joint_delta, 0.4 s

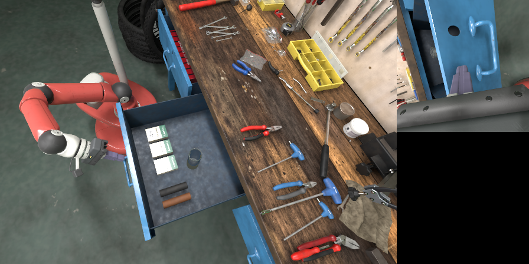R joints -54 -60 -68 93 -19 70 -153, 354 -354 165, 73 33 -60, -42 -48 -77, 0. Torso joints 129. Camera 652 -478 930, -9 44 -90, 90 43 12

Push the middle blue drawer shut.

R493509502516501478514500
